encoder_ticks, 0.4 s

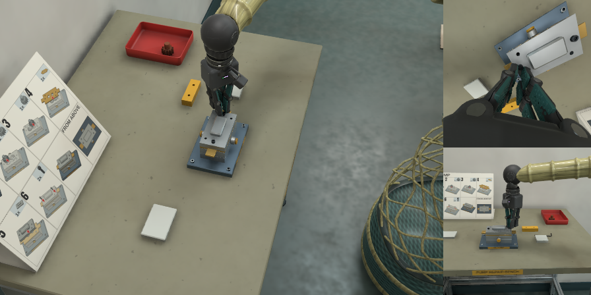R joints 113 18 67 78 115 81 -60, 848 10 97, 0 0 -100, 91 41 0, 10. Torso joints 504. Camera 931 1039 1132, -6 -65 -76, -100 8 0
3337,2256,2816,2939,3355,2971,1361,10,504

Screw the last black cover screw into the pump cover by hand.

3381,2251,2757,2974,3397,2927,1852,0,504
